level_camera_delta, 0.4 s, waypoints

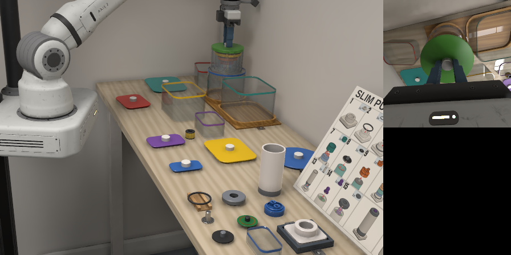R 145 458 1894, 0 100 0, 23 0 -97, 25. Base. Camera 671, 1 38 92, 100 -4 0

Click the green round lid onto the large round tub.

R500548500500500500476 B501500500
